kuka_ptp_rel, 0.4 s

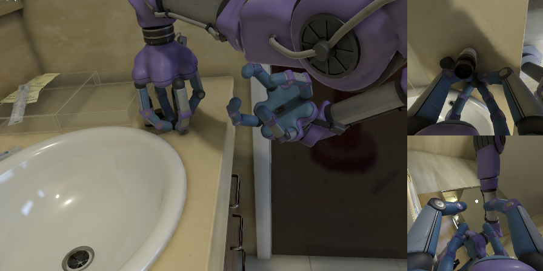R joints 23 -7 33 -111 135 52, 519 38 909, 0 77 64, 69 -46 55, 60, tips 0 -40 179, 40 0 179, 0 40 179, -40 0 178. L joints 43 -15 51 28 -117 121, 703 86 815, 0 0 -100, -31 -95 0, 20, tips 0 22 176, 20 0 176, 0 -18 176, -20 0 176. Camera 202 471 1161, 62 -58 -53, -72 -68 -11

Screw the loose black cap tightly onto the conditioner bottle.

R: PTP_REL {A1 -0.05, A2 0.00, A3 0.08, A4 0.02, A5 -0.02, A6 0.04}
R: GRIP(60.7)
L: PTP_REL {A1 0.02, A2 -0.10, A3 1.00, A4 0.74, A5 -1.50, A6 0.69}
L: GRIP(4.9)
